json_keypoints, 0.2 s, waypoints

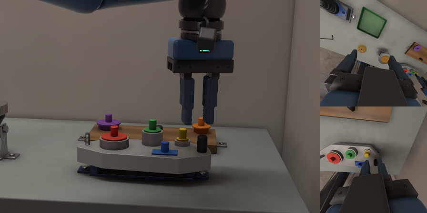R 283 -520 101, 0 0 -100, 2 -100 0, 25. L 530 -68 273, 0 0 -100, 0 -100 0, 94. Camera -465 -317 293, 96 -18 -23, -18 -98 3
{"right": {"points": [283.0, -519.3, 220.6, 283.0, -497.2, 100.5, 283.9, -542.2, 100.7]}, "left": {"points": [530.2, -68.0, 392.9, 530.2, -124.9, 272.9, 530.3, -10.9, 273.0]}}

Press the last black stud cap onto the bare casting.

{"right": {"points": [322.1, -511.0, 224.0, 321.1, -488.5, 104.0, 323.1, -533.4, 104.0]}, "left": {"points": [530.8, -68.0, 392.7, 530.8, -125.0, 272.7, 530.8, -11.0, 272.7]}}
